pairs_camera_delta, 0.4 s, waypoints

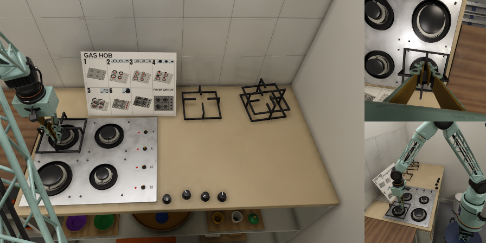R -523 55 1106, -3 62 79, -100 2 -6, 7. Camera 1005, 3 -61 -79

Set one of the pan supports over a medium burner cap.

position x=-1 y=+9 z=+13 rotation rx=+0.7 ry=+0.1 rz=+0.0 grip=-7
